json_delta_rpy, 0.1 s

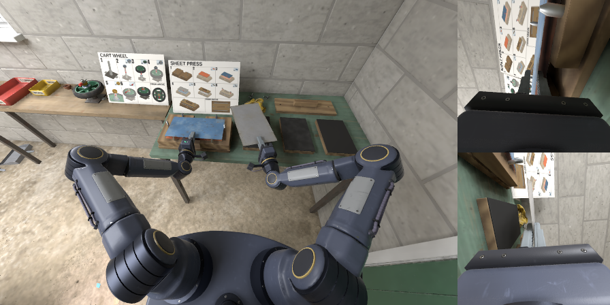R 590 -93 118, 96 28 0, 1 0 100, 3. L 626 241 78, 100 0 -10, -10 -1 -100, 13. Base. Camera 48 7 719, 60 5 -80, 8 -100 0

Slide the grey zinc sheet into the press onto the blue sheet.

{"right": {"position": {"x": -5.1, "y": 3.5, "z": 6.1}, "rotation": {"roll": -0.1, "pitch": 0.1, "yaw": 4.0}, "grip": 0.00}, "left": {"position": {"x": -11.5, "y": -0.4, "z": 0.0}}}
